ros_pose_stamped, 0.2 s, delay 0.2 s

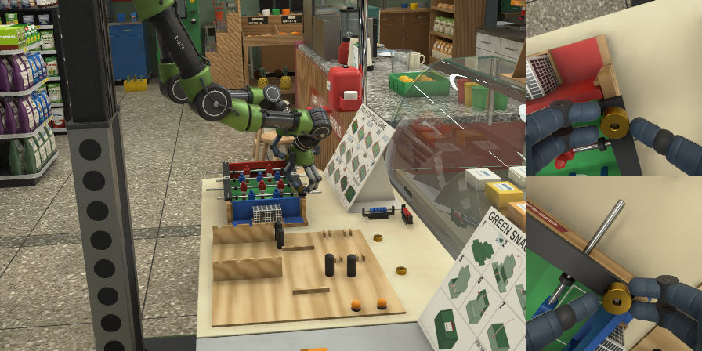R 494 -21 891, 1 0 -100, 68 -73 1, 25, tips 0 -22 130, 12 21 131, -12 20 131. L 494 337 891, -2 -1 -100, 94 -34 -1, 25, tips 0 22 129, 12 -20 131, -12 -20 131. Base. Camera 252 -1919 1559, 6 95 -31, 100 -8 -4
right_pose: {position: {x: 0.4942, y: -0.0214, z: 0.8906}, orientation: {x: 0.931, y: 0.366, z: 0.008, w: 0.001}}
right_gripper: {position: 0.0249}
right_thumb: {thumb_x: 0.0000, thumb_y: -0.0216, thumb_z: 0.1296}
right_index: {index_x: 0.0115, index_y: 0.0206, index_z: 0.1307}
right_middle: {middle_x: -0.0115, middle_y: 0.0202, middle_z: 0.1311}
left_pose: {position: {x: 0.4935, y: 0.3367, z: 0.8909}, orientation: {x: -0.818, y: -0.575, z: 0.008, w: 0.002}}
left_gripper: {position: 0.0248}
left_thumb: {thumb_x: 0.0000, thumb_y: 0.0218, thumb_z: 0.1292}
left_index: {index_x: 0.0115, index_y: -0.0202, index_z: 0.1307}
left_middle: {middle_x: -0.0115, middle_y: -0.0201, middle_z: 0.1306}
base: {forward: 0.0000, left: 0.0000, turn_left: 0.000}

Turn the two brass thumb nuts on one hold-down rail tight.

right_pose: {position: {x: 0.4930, y: -0.0223, z: 0.8915}, orientation: {x: 0.820, y: 0.572, z: 0.000, w: 0.000}}
right_gripper: {position: 0.0132}
right_thumb: {thumb_x: 0.0000, thumb_y: -0.0154, thumb_z: 0.1296}
right_index: {index_x: 0.0115, index_y: 0.0155, index_z: 0.1307}
right_middle: {middle_x: -0.0115, middle_y: 0.0133, middle_z: 0.1311}
left_pose: {position: {x: 0.4953, y: 0.3374, z: 0.8916}, orientation: {x: -0.665, y: -0.747, z: -0.001, w: -0.001}}
left_gripper: {position: 0.0140}
left_thumb: {thumb_x: 0.0000, thumb_y: 0.0168, thumb_z: 0.1292}
left_index: {index_x: 0.0115, index_y: -0.0150, index_z: 0.1306}
left_middle: {middle_x: -0.0115, middle_y: -0.0151, middle_z: 0.1306}
base: {forward: 0.0000, left: 0.0002, turn_left: 0.000}
